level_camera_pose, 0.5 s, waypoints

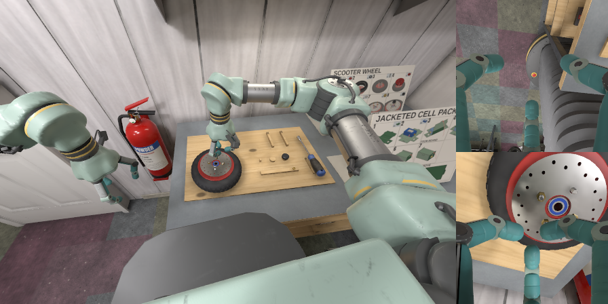R -23 452 392, 0 100 1, -100 0 1, 21, tips 0 -19 132, 16 9 133, -16 9 133. L -314 415 228, 0 100 1, 70 0 71, 70, tips 0 43 147, 37 -21 147, -37 -21 147. Base. Head -13 49. Camera 564, 0 76 65, 100 0 0
R494613348500600501400500501021t500500500i500500500m500500500 L422604307500600501570500571070t500500500i500500500m500500500 B500500500 E500500

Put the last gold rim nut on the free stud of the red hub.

R542612349500600500420500440022t500500501i501499500
